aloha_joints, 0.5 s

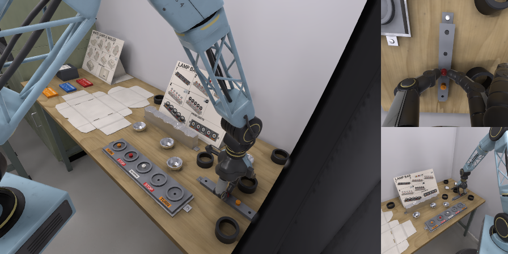R joints 58 37 9 113 -10 30 -17, 442 -473 889, 1 -1 -100, 90 -43 1, 12, tips 0 -20 176, 30 121 160, 0 15 178, -30 119 162. Torso joints 529. Camera -55 -470 1487, 79 22 -58, 30 -95 4
[1.014, 0.652, 0.152, 1.966, -0.179, 0.526, -0.297, 0.08, 0.000, -0.020, 0.176, 0.030, 0.121, 0.160, 0.000, 0.015, 0.178, -0.030, 0.119, 0.162, 0.529]

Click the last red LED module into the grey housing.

[1.015, 0.649, 0.152, 1.966, -0.178, 0.528, -0.298, 0.00, 0.000, -0.013, 0.173, 0.030, 0.110, 0.169, 0.000, 0.005, 0.175, -0.030, 0.109, 0.169, 0.529]
